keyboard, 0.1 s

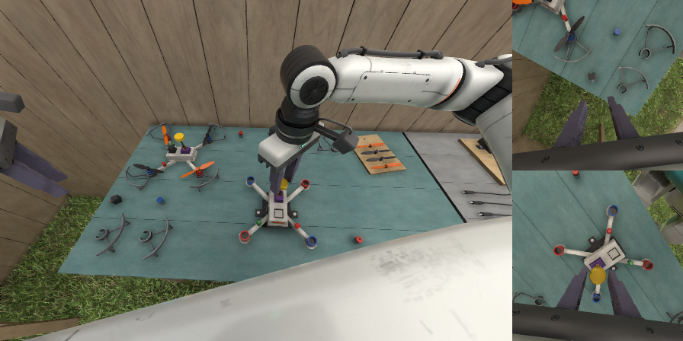R 65 368 233, 0 100 0, -74 0 -67, 41. L -482 354 222, 0 100 0, 59 0 -81, 42. Base. Camera 516, 0 80 60, 100 0 0

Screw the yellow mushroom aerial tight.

R> d1 q11
